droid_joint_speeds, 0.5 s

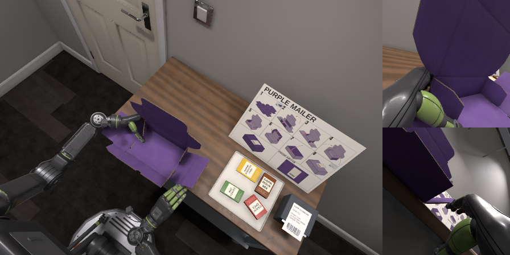R joints 21 38 -79 109 -74 -86 95, 448 -164 843, 87 -25 -42, 45 6 89, 96, tips 15 -11 123, 21 102 125, 4 104 125, -13 105 122, -28 103 103. L joints 26 13 -5 74 84 -55 -11, 589 91 880, 3 -90 -43, -95 11 -29, 90, tips 15 5 125, 21 -101 125, 4 -100 125, -13 -100 122, -27 -99 105. Torso joints 404. Base. Camera 326 -237 1810, 38 19 -91, 57 -82 7

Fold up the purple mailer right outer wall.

[0.05, 0.14, 0.02, 0.22, 0.17, 0.17, -0.06, 0.00, 0.000, 0.000, 0.000, 0.000, 0.003, -0.001, 0.000, 0.000, 0.000, 0.000, 0.000, 0.000, 0.000, 0.000, 0.000, 0.02, -0.01, 0.00, -0.03, 0.00, 0.00, -0.01, 0.00, 0.000, -0.005, 0.000, 0.000, -0.006, 0.001, 0.000, -0.008, 0.000, 0.000, -0.008, -0.002, -0.002, -0.006, -0.003, 0.000, 0.000, 0.000, 0.000]
